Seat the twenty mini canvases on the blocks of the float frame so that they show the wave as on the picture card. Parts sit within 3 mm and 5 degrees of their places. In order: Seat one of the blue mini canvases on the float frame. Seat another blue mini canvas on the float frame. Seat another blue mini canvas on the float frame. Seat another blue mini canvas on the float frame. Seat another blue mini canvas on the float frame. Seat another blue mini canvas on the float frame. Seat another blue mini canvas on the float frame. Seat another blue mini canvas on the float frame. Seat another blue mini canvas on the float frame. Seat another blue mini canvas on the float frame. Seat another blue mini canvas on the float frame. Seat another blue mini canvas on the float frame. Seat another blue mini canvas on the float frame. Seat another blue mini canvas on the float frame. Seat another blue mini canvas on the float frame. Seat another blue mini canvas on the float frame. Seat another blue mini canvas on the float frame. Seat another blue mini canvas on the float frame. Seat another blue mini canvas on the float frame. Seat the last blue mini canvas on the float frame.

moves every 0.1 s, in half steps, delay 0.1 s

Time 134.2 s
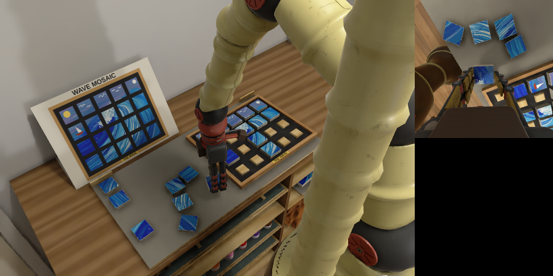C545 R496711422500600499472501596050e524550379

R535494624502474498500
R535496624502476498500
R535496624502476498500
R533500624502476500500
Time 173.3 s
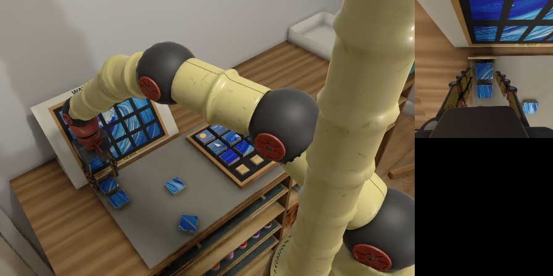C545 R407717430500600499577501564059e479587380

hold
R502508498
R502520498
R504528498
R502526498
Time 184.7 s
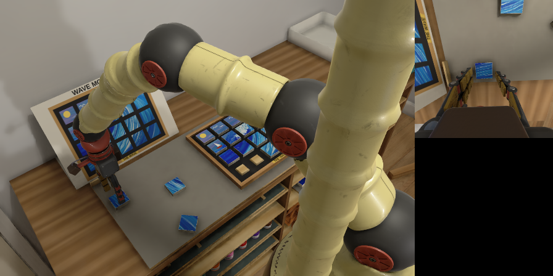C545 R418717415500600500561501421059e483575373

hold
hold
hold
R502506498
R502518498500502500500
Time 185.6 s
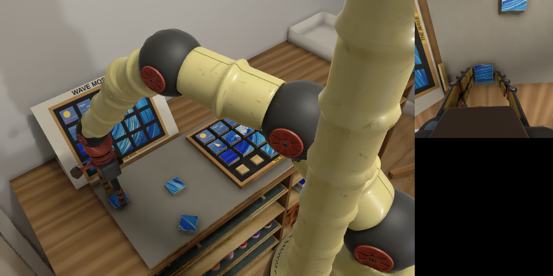C545 R418723415500600500560500420059e482579374

R502504498
R502500498
hold
R504496500500500500488
hold
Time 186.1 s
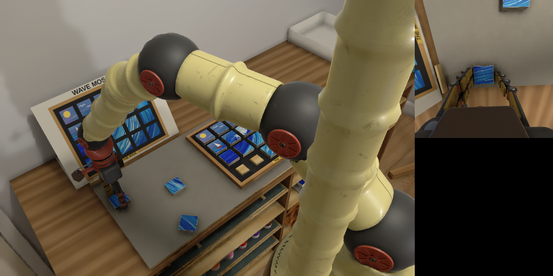C545 R418725415500600500560500420059e482580375

R502496498
hold
hold
hold
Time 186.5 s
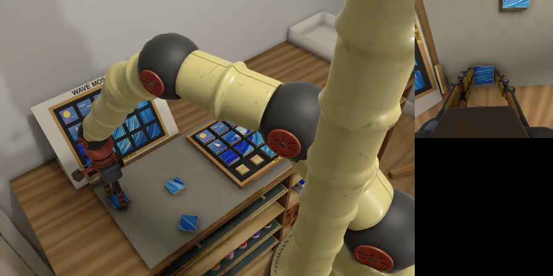C545 R418725415500600500560500420050e482580375

hold
R502496500500500500495
hold
hold
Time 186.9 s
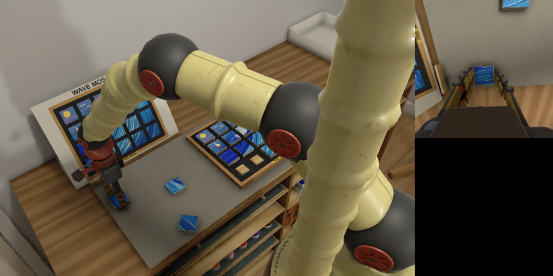C545 R418725415500600500560500420050e482580375

hold
R504478498
R504460498
R508446501500496502500
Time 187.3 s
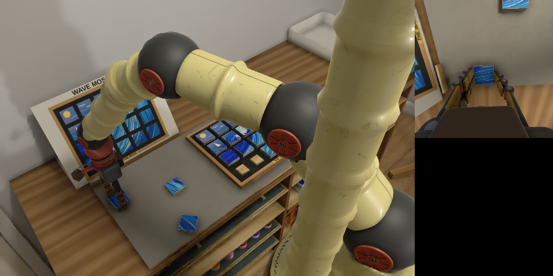C545 R418723415500600500560500420050e482580374

R520448502500492500500
R547454510500480500500
R575460517500468500500
R604468526498454500500
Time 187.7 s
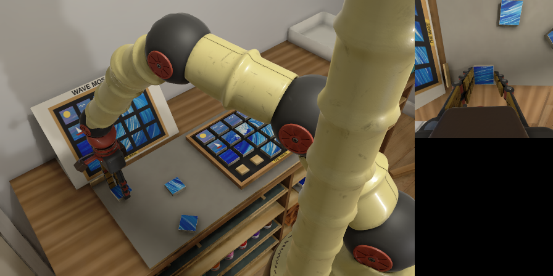C545 R424714417499600501568501426050e487571373

R622478531500446498500
R630488532500442498500
R632494532500440498500
R632498532500440498500
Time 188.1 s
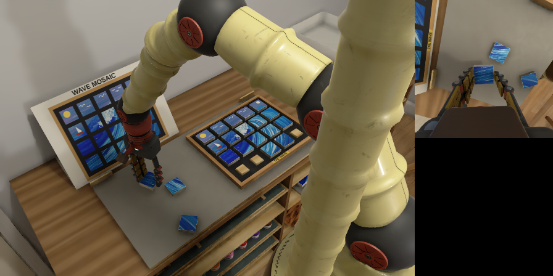C545 R448710423498600500590502456050e500561377

R632498532500440496500
R632496532500442496500
R632496532500442498500
R634498533502440498500
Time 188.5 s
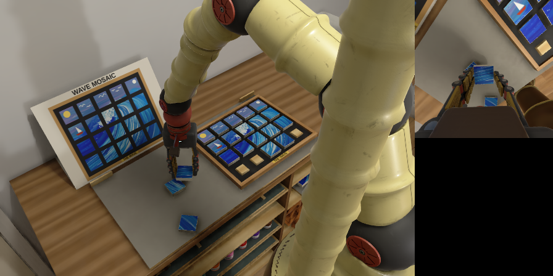C545 R475710429499600499600501497050e513556381

R632498532502440498500
R632502532500440498500
R626504532500442498500
R612512526500450496500
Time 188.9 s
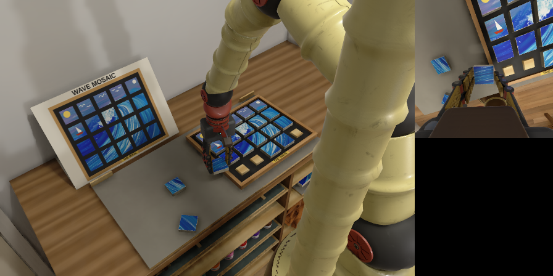C545 R504711436498600499590502543050e531552387

R590514522502460496500
R559514516502474498500
R531510507502486498500
hold
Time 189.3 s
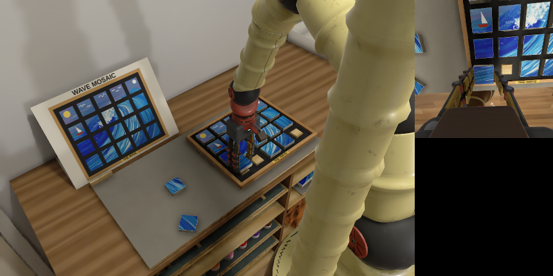C545 R517714440499600499580501560050e536553390

R502500500500498498500
hold
hold
hold
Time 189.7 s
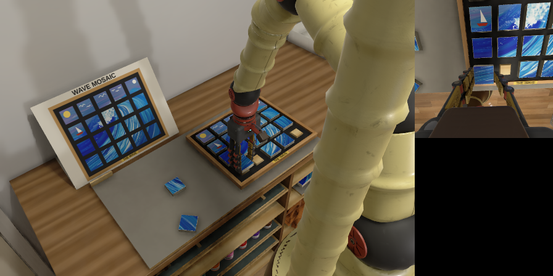C545 R518715440500600499579500561050e537554391

R502504498
R502512498
R502518498
R502520500
R502518500
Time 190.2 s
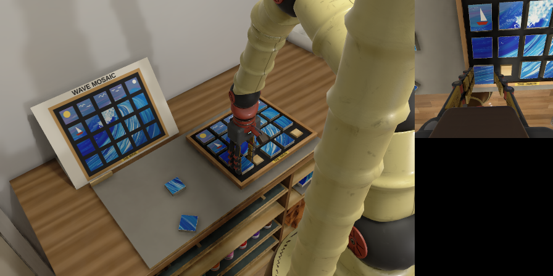C545 R518717440500600499579500561050e536556392

R502514498
R502508498
R502506498500500500510
hold
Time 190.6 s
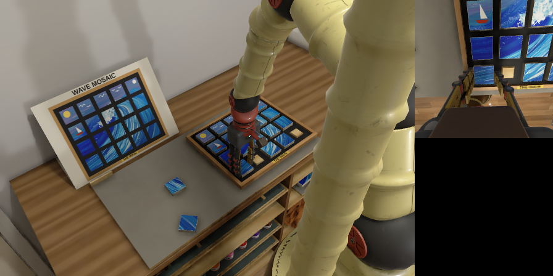C545 R517721440500600499579500561050e535558394

hold
hold
hold
R502496500502500502496
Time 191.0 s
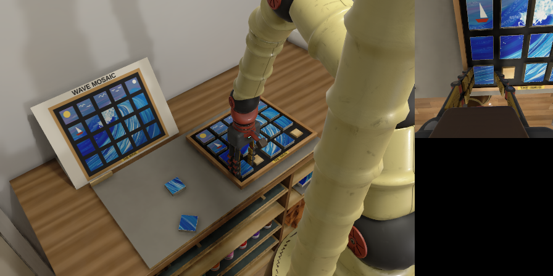C545 R518721440500600499579500561060e535559394

hold
R502500498500500500500
hold
hold
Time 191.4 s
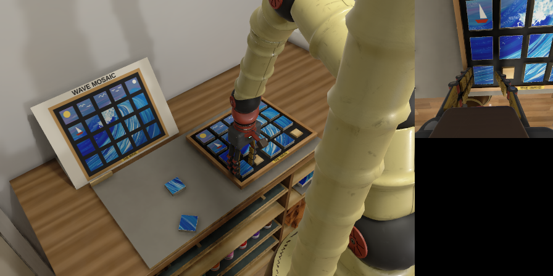C545 R518721440500600499579501561060e535559395

R502498498
hold
R502486500
R502470498
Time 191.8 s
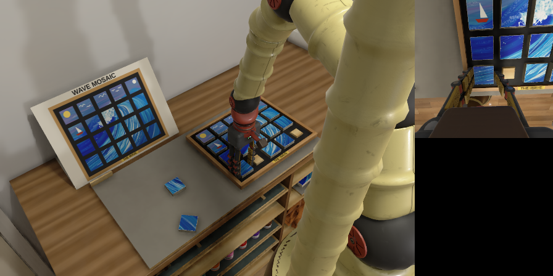C545 R518721440500600499579501561053e535559395

R498458498
R492460495
R475466492500500500506
R449472487
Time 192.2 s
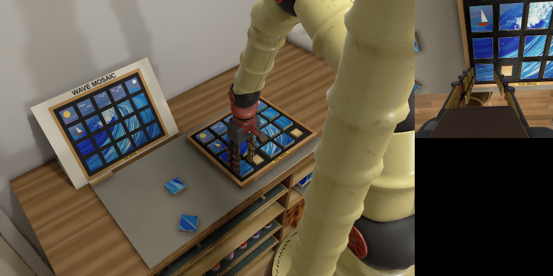C545 R517715439500600500579500561053e536554391

R419476480
R398482472500502500500
R386488469
R382494469500502502500
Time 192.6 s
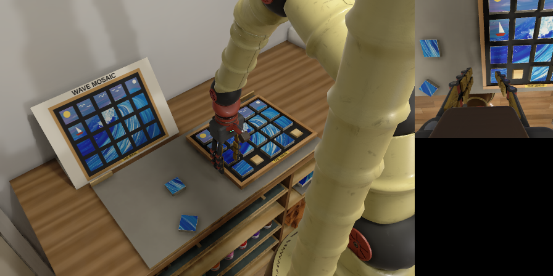C545 R502711436500600500580500560059e528553386

R382500469498502502500
R384506469500502502500
R392516470500502502500
R408524473
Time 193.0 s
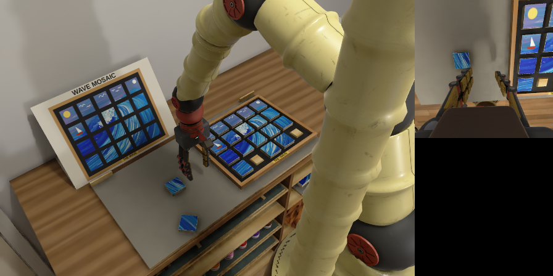C545 R478711430501600500581499559059e515556383

R435526482
R465520491
R488512497500502504500
hold
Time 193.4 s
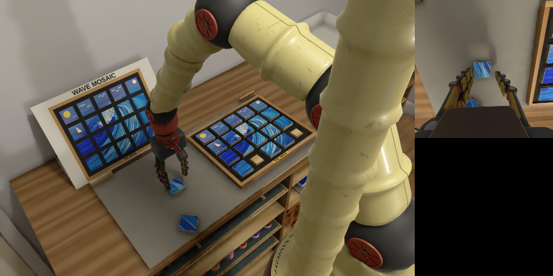C545 R463717427501600500581500559059e506562382

R502498498
hold
hold
hold
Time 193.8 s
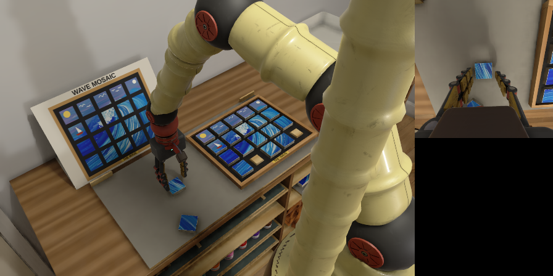C545 R462717427500600499581501558059e506562382

R502508500
R502520498
R502528498
R500526500
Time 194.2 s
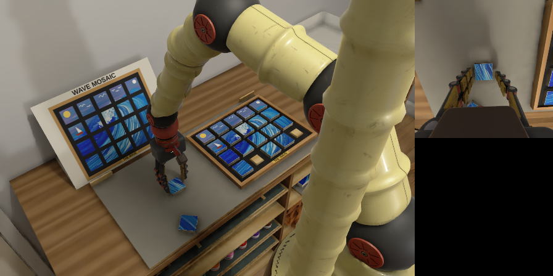C545 R462720426500600499581501558059e505564383

R502520500
R504514496
R504506498
R502500498
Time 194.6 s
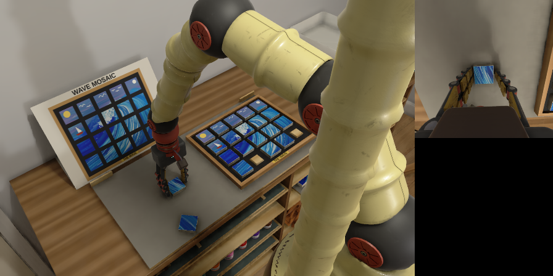C545 R462725427500600499581501558059e503567384

hold
R502496498500500500488
hold
hold
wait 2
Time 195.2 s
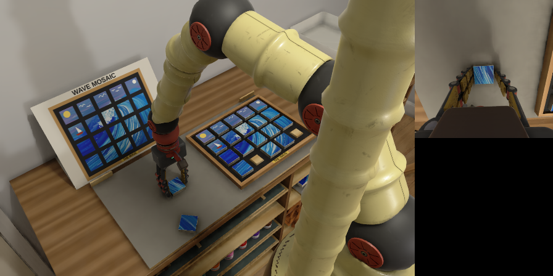C545 R462725427500600499581501558057e503568385

hold
hold
R502496500500500500495
hold
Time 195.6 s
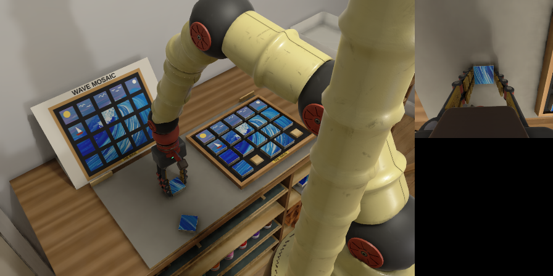C545 R462725427500600499581501558050e503568385

hold
R502496498
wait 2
R502478498
R502462498
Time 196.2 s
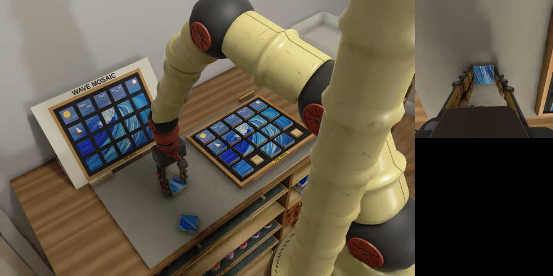C545 R462725427500600499581500558050e503568385

R508448501500496500500
R520450502500488500500
R543452516500472500500
R570460525500456500500
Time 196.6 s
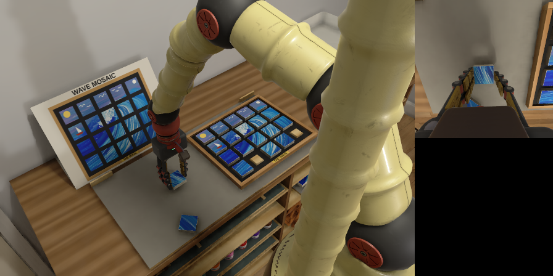C545 R464716427499600500578501563050e507562382

R597470533500438500500
R615480539500426498500
R623490542500418498500
R625496542500416498500
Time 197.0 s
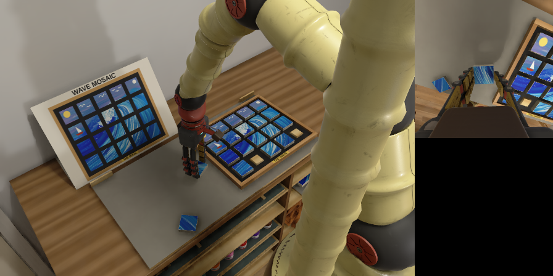C545 R484711434499600499543501590050e518555384

R624496544502416498500
R623498542502418496500
R623500542502418496500
R619506539500420498500
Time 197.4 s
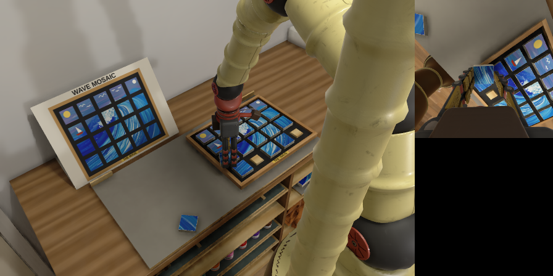C545 R509711443500600499486501599050e531553389

R605512536500430498500
R586516530502442498500
R556514519502462498500
R529508509502480498500
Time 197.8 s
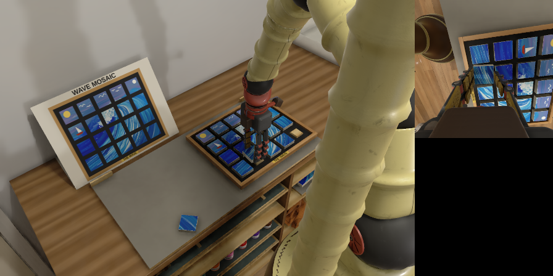C545 R528713449500600499443500582050e543555395

R510504501
hold
hold
hold
